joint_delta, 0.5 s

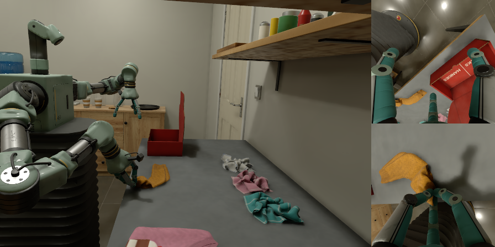R joints 36 57 -44 138 -152 93 -3, 412 -191 36, 39 35 -85, -63 -56 -53, 1, tips 0 -6 148, 7 5 149, -9 6 149. L joints 88 70 -63 131 -128 140 84, 338 330 199, 0 0 -100, 26 97 0, 142, tips 0 82 147, 71 -41 147, -71 -41 147. Torso joints 306. Base. Camera 517 -1080 443, 9 98 -20, 100 -9 4

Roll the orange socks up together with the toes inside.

R496512501501511498491534t500527482i469481473m534480473 B500500500
